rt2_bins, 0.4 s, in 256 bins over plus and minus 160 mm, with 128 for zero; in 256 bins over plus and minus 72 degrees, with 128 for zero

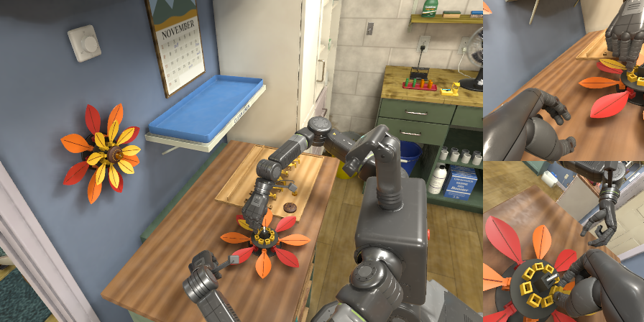R 475 39 67, 6 5 -100, 6 100 5, 0, tips 15 36 124, 16 58 125, 7 45 63, -10 42 56, -22 41 51. L 533 249 63, -8 -37 -93, -78 60 -17, 26, tips 15 -26 124, 24 -68 126, 6 -67 125, -10 -40 66, -21 -39 60. Base. Camera 145 752 920, 38 -73 -57, -90 -42 -6

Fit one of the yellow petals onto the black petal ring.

0 128 128 128 128 128 128 243 128 125 128 128 131 128 128 128 128 128 128 128 128 128 128 128 128 128 128 128 128 185 128 128 128 128 128 128 128 128 128 128 128 128 128 128 128 128 128 128
